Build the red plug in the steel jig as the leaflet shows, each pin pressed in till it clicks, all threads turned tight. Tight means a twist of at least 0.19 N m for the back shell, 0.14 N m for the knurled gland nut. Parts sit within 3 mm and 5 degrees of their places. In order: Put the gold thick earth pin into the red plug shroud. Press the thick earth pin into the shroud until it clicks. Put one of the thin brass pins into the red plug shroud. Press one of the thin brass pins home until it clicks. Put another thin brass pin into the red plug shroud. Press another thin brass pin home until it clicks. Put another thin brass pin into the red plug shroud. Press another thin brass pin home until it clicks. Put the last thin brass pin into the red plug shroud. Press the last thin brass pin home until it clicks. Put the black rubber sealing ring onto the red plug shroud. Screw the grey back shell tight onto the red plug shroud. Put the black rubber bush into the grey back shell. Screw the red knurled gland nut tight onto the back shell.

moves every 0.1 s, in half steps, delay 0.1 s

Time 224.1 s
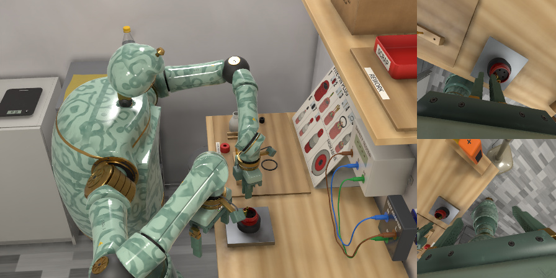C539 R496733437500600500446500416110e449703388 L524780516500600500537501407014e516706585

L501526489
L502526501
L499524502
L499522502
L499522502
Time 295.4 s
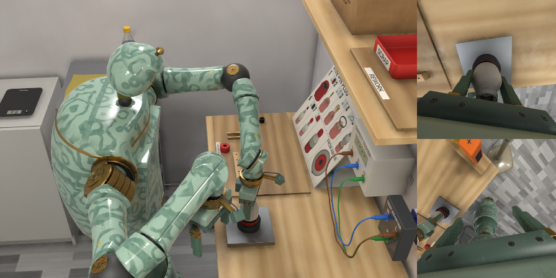C539 R496733437500600500446500416110e449702388 L526787509499600500459500409057e516705575

L499500502498602499500
L499500502498610499500
L497500501500610500500
L498500499499612502500
L498502499499612502500
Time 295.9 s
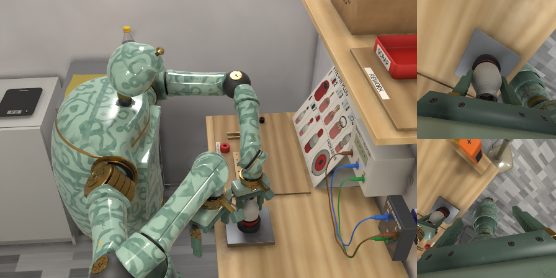C539 R496733437500600501446500416110e449702388 L526787509500600501401500485057e517715578

L497500501497612501500
L497502501497610501500
L497502501497612501500
L497502501499612502500
L497502501499612502500
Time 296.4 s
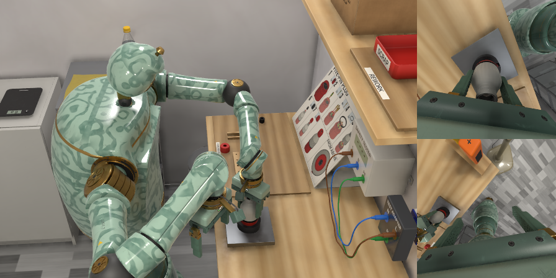C539 R496733437500600501446500416110e449702388 L526787509500600501438500578057e517724580

L496502500499610502500
L497502501499612502500
L497502501499612502500
L496502503499610502500
L496502503499612502500
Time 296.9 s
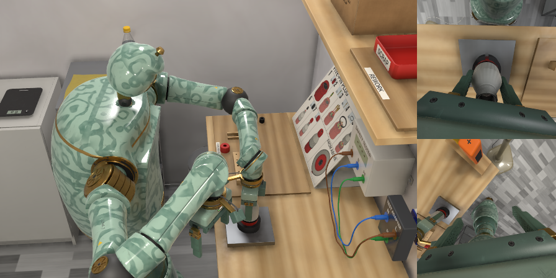C539 R496733437500600501446500416110e449702388 L526787509501600500536500593057e515732580

L496502503499612502500
L496502503501612503500
L496502503502612501500
L497502501500610500500
L497502501499598502500
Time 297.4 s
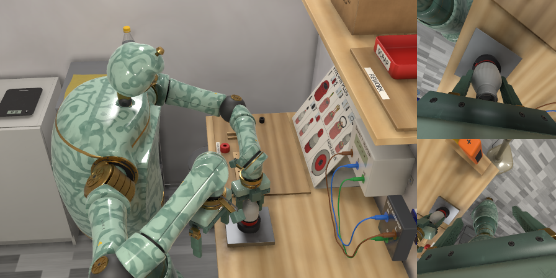C539 R496733437500600501446500416110e449702388 L526787509501600500599499516057e513740580

L499502502501582503500
L499502502501560503500
L498502504500540500512
L496502503500520500500
hold
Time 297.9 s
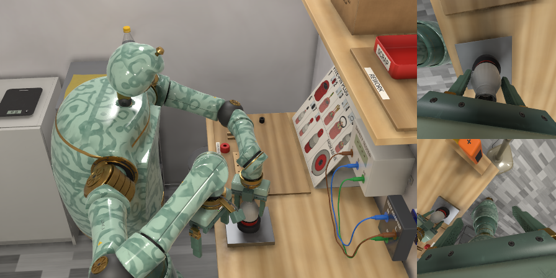C539 R496733437500600500446500416110e449702388 L526788509500600500594500467069e512743579

hold
L500498500502496501500e497504496
L500498500502474501500
L498500499500448500500
L498500499500420500500
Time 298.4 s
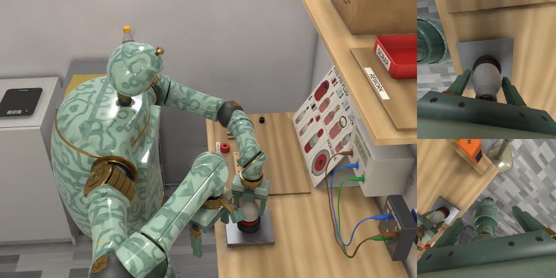C539 R496733437500600500446500416110e449702388 L526788509500600501599500486069e512742579

L499498502500400500500
L499498502500390500500
L498498499502388501500
L498498499502388501500
L498498499503388499500
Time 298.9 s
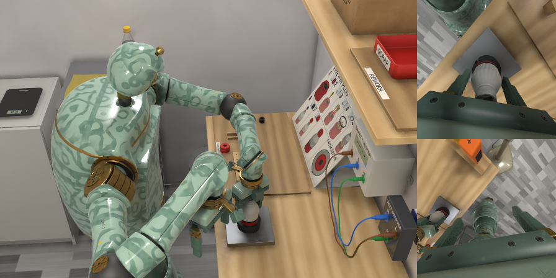C539 R496733437500600500446500416110e449702388 L525788509499600500566500575069e515734580

L500498500501388498500
L500498500500388500500
L499498502500388500500
L500500500502390501500e504478497
L498500499502390501500
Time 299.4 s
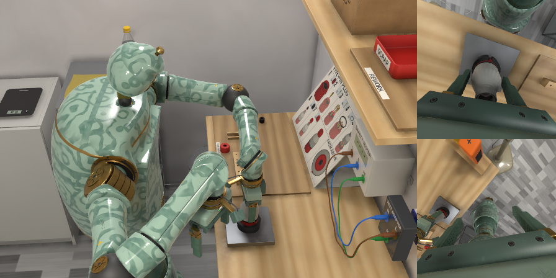C539 R496733437500600500446500416110e449702388 L526788509500600500468500595069e516727580

L498498499502390501500
L500498500500388500500
L500498500500388500500
L499498502502388501500
L499498502502388501500
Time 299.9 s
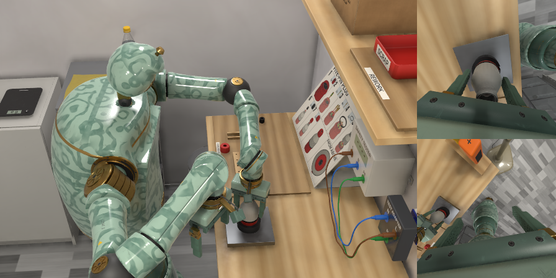C539 R496733437500600500446500416110e449702388 L526788509500600500402500520069e517718579

L500498500503388499500
L500498500502388501500
L500500500500390500500
L499500502500392500500
L499498502502402501500
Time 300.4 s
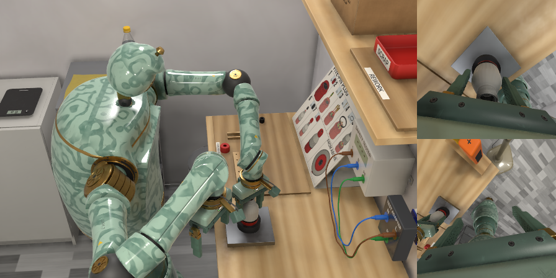C539 R496733437500600500446500416110e449702388 L526788509500600500434500425069e516709576

L500498500502420501500
L498498499500440500500
L500498500500462500500
L499500502500480500500
hold
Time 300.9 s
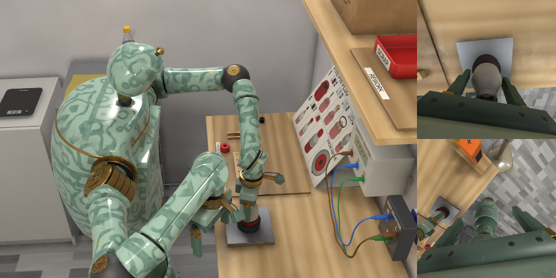C539 R496733437500600500446500416110e449702388 L526788509499600500477500403069e516705574

hold
L500498500500502500483
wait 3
L497498501500500500493
L497498501500500500504
hold
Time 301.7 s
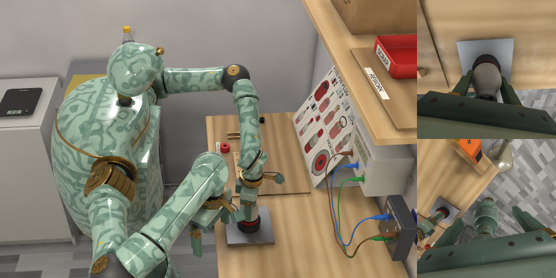C539 R496733437500600500446500416110e449702388 L526788509499600500477500403057e516705574

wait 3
L500498500500534500500
L500500500500570500500
L499500502498594499500
L499500502498606499500
L497500501500610500500
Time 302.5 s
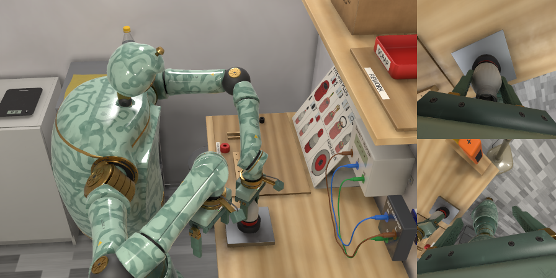C539 R496733437500600501446500416110e449702388 L526788509500600500430500428057e516711577

L497500501499612502500
L497500501499612502500
L497500501499612502500
L497500501497610501500
L497500501497612501500
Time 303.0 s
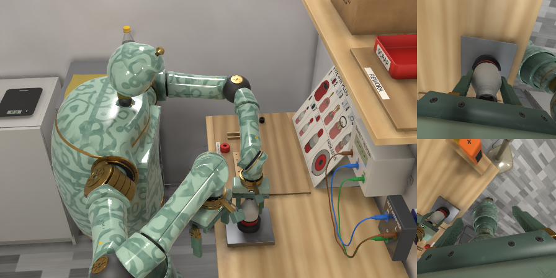C539 R496733437500600500446500416110e449702388 L526788509500600501403500524057e517720579

L497500501499612502500
L497500501499612502500
L497500501499612502500
L497500501499612502500
L497502501499612502500
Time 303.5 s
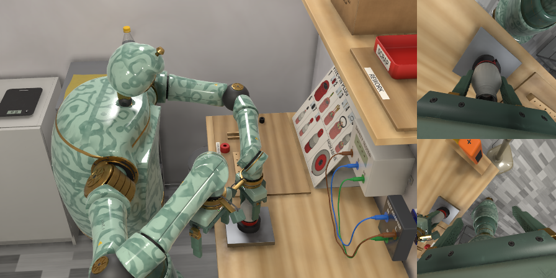C539 R496733437500600501446500416110e449702388 L526788509500600501472499596057e516729580

L497502501497612501500
L497502501497612501500
L497502501500612500500
L497502501500612500500
L497502501500610500500
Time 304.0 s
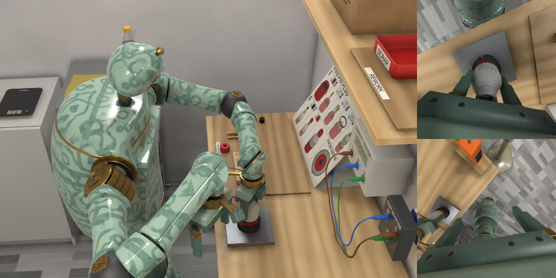C539 R496733437500600500446500416110e449702388 L526788509500600500569500572057e514737580

L497502501499604502500
L499502502499596502500
L499502502500582500500
L497502501500568500500
L497502501502558501500
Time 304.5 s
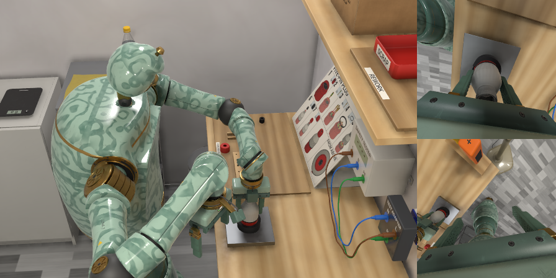C539 R496733437500600501446500416110e449702388 L526788509500600500600500494057e512742579

L497502501502546501500
L497500501500530500500
L497500501500516500490
hold
hold
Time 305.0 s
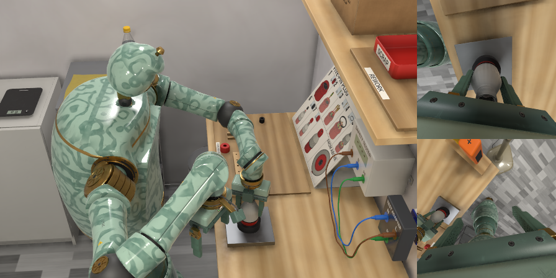C539 R496733437500600500446500416110e449702388 L526788509500600500595500469058e512743579

hold
hold
L496500500499506502512
hold
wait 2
L500484500500492500500
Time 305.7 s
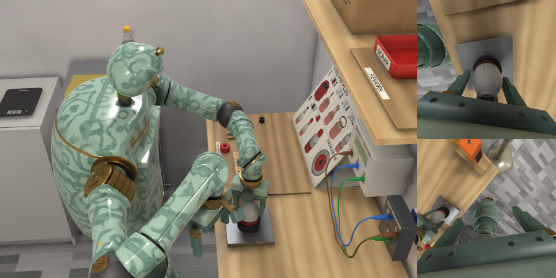C539 R495733437500600500446500416110e449702388 L525788509499600500594501467070e512744579

L500458500501476498500
L500432500502466501500
L500416500502462501500
L502420514500462500466
L507446539500462500500
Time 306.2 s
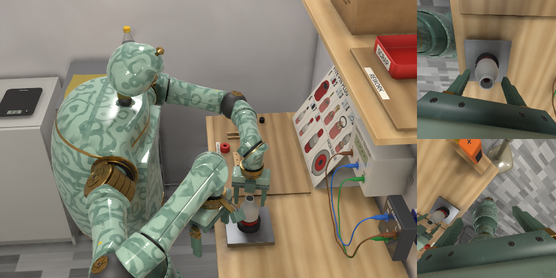C539 R496733437500600500446500416110e449702388 L526773509500600501600500492070e516728580

L510474568500464500500
L513496592500464500500
L516508605502464501500
L516516609501464503500
L516520609502464501500e470516597
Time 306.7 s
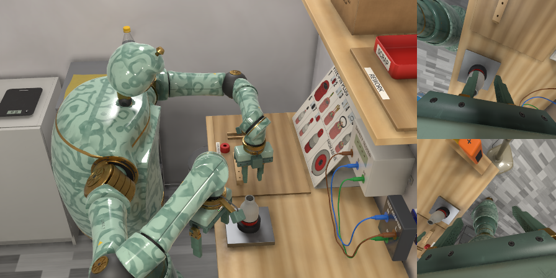C539 R496733437500600501446500416110e449702388 L529769531500600500596500527036e514724604

L517520607500464500500
L517520607500464500500
L515520607502462501500
L517520607502462501500
L517518607502464501500
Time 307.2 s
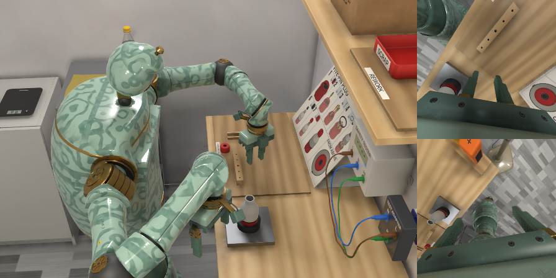C539 R496733437500600501446500416110e448702388 L534775560500600500581500558036e503727627

L515520607503464499500
L517520607501464498500
L517520607500464500500
L517518607502464501500
L515518607503464499500
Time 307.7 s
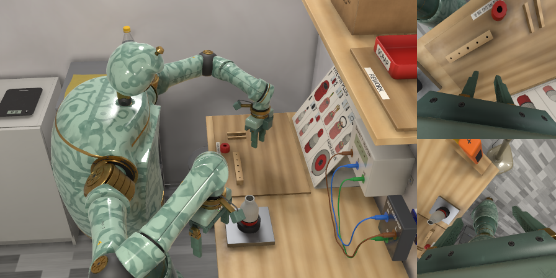C539 R496733437500600501446500416110e448702388 L539780589499600500557500582036e488728643

L515520607501464498500
L517520607500462500500
L517520607500464500500
L517518607501464498500
L517518607503464499500
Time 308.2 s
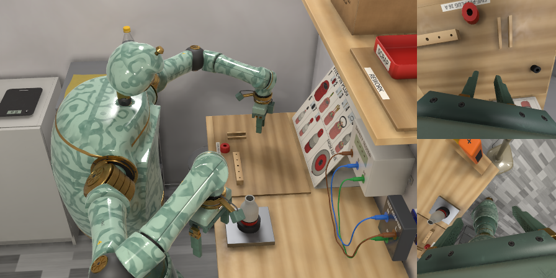C539 R496733437500600501446500416110e448702388 L543786619499600500526500597036e478728651

L517520607503464499500
L518522606501462498500
L515526598501462498500
L511530580500464500500
L508528551500472500500
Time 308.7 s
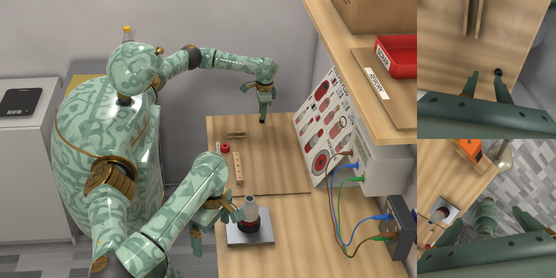C539 R496733437500600500446500416110e448702388 L547792646499600500491500600036e476730651

L504524522
L502516501
L501506498503500499500
L501500498
hold
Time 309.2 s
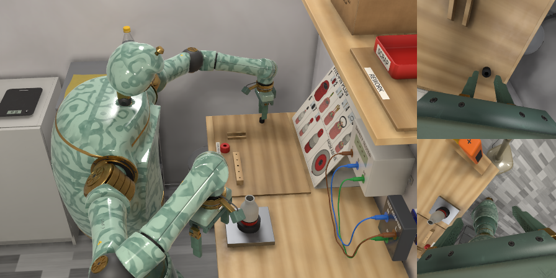C539 R496733437500600500446500416110e449702388 L548797651499600501481499598036e477731651

hold
hold
hold
L498498499
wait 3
L496510498
L494520499
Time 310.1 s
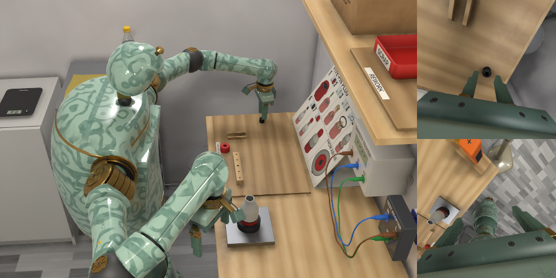C539 R496733437500600500446500416110e449702388 L548797651500600501481499598036e477731651

L496522500
L497520501
L500512500
hold
hold
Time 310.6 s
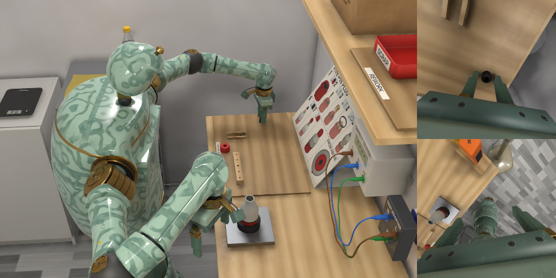C539 R496733437500600500446500416110e449702388 L548802651499600501481499598036e477733650

L498498499500500500478
hold
hold
hold
L499498502
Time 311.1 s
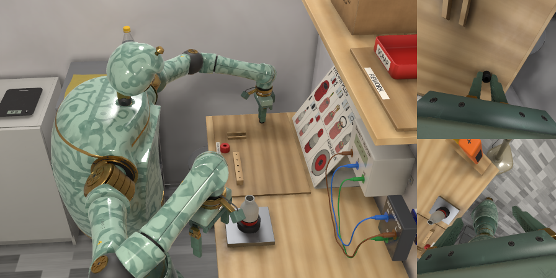C539 R496733437500600500446500416110e449702388 L547802650499600501481499598019e477733650

L499488502500500500492
L500476496500498500500
L497466476500486500504
L492464451500472500500e491480509
L486466426500466500500e496478507
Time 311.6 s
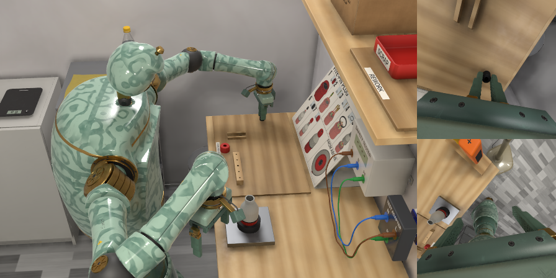C539 R496733437500600500446500416110e449702388 L547795645500600501471499596018e476730652

L486468410499464502500
L485470402499464502500
L484474400499464502500
L484476400499464502500
L484476400499464502500
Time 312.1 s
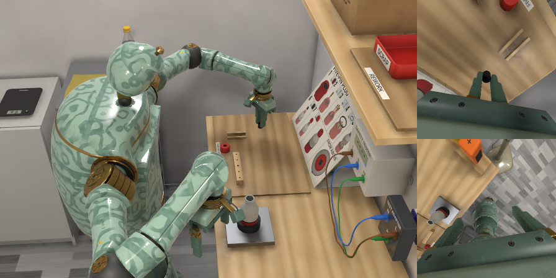C539 R496733437500600500446500416110e449702388 L543788620500600501441499581019e478727651

L485474398500464500500
L482474399500464500500
L483474401499464502500
L483474401499464502500
L486474401500464500500
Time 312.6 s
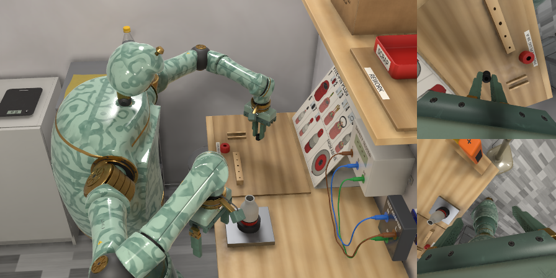C539 R496733437500600500446500416110e449702388 L539781593500600501418499557019e488725644

L484476400500464500500
L483476401499464502500
L483474401497464501500
L485474402500464500500
L483474401500464500500
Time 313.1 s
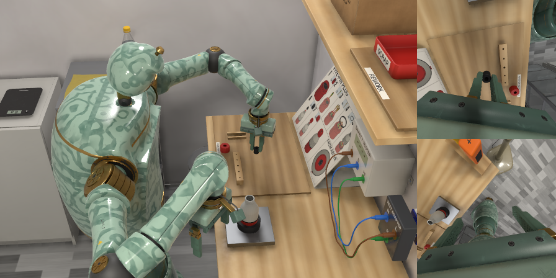C539 R496733437500600500446500416110e449702388 L534775566500600501404499526019e502720630

L484474400500464500500
L483474401500464500500
L485474402500464500500
L485474402498464499500
L485476402498464499500
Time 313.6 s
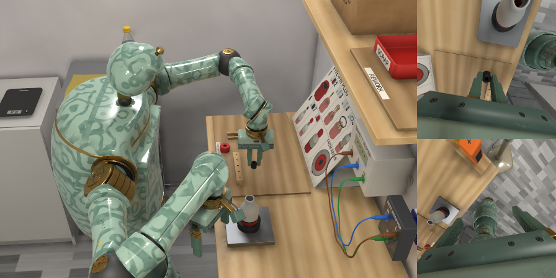C539 R496733437500600500446500416110e449702388 L530768539500600501400500493019e513710608

L483476401500464500500
L483476401500464500500
L484478404498466499500
L487490415498466499500
L490502432498466499500
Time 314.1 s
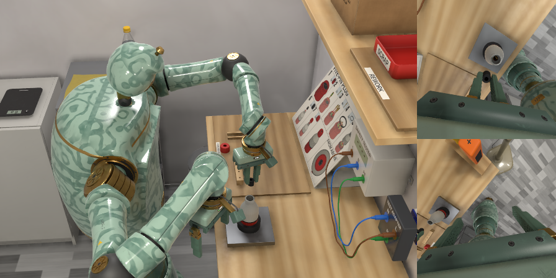C539 R496733437500600500446500416110e449702388 L526763513500600501408500461019e516702584

L494510463498480499500
L498514490
L499512502
L499506502
hold
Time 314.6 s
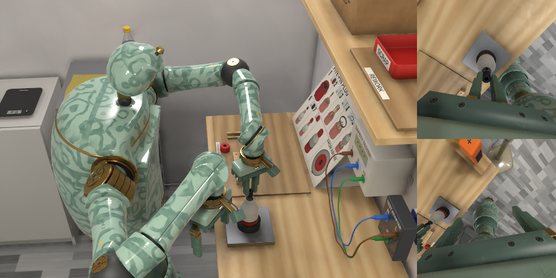C539 R496733437500600500446500416110e449702388 L526766508500600500412500453019e516703579

hold
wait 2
L499500502500498500500
L499502502
L501506503
L501510503
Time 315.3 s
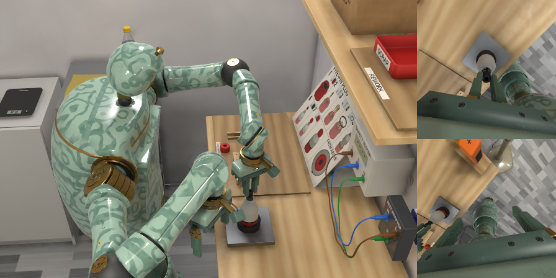C539 R496733437500600500446500416110e449702388 L526766509500600501412500452019e516703579

L499512502
L497516501
L500522500
L500520500
L499514502
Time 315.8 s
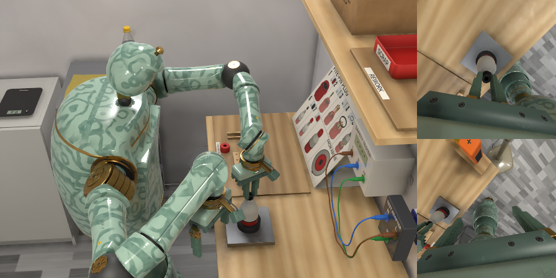C539 R495733437500600500446500416110e449702388 L526771509500600500412500452019e516706579

hold
hold
L499504502
L500504500502500501513
hold
hold
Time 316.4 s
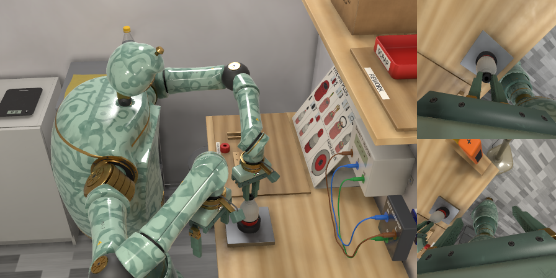C539 R496733437500600500446500416110e449702388 L526772509500600501412500452031e516707579

hold
L497496501
L497486501
L499476506498498499522
L495478531500486500500
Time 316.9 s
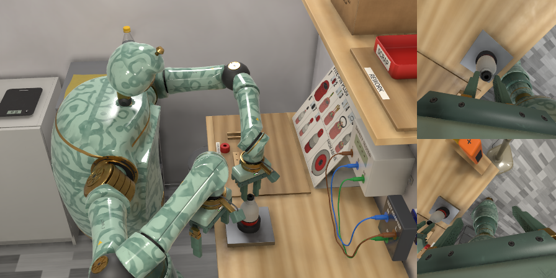C539 R496733437500600500446500416110e449702388 L526769509500600501413500451046e516705580

L489490562500470500500
L482506587500464500500
L481518603500462500500
L480526609502462501500
L479528611501462503500
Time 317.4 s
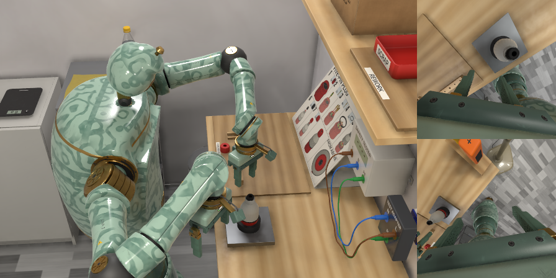C539 R496733437500600501446500416110e449702388 L522771532500600500432500427053e513701602

L479528611501464503500
L479528611502464501500
L480528609502462501500
L479528611502462501500
L479530611500462500500
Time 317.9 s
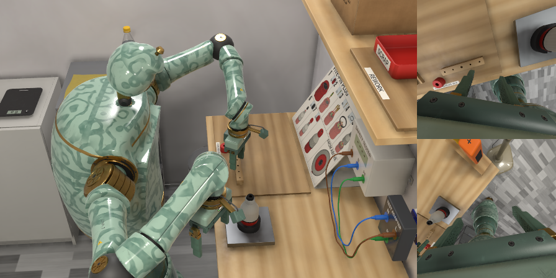C539 R496733437500600501446500416110e448702388 L517779561499600500461500408053e502704629

L479530611501462498500
L479528611502464501500
L480528609502464501500
L480530609502462501500
L479534606502462501500
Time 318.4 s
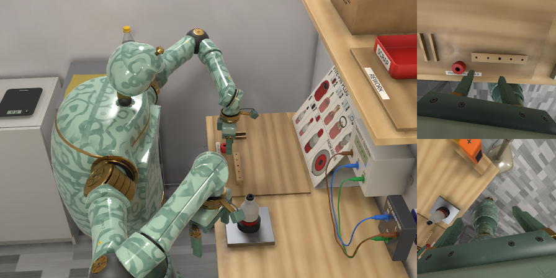C539 R496733437500600501446500416110e448702388 L511787591500600499495499400053e478712652

L483536590503464499500
L487536570503466499500
L493530539502478501500
L498522513
hold
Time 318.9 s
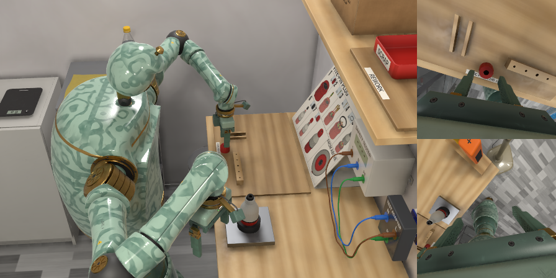C539 R495733437500600500446500416110e449702388 L508796606499600500518500402053e465716658

L500502500
hold
hold
L505482478500500500460
L509466451500500500460
L513460426500500500460
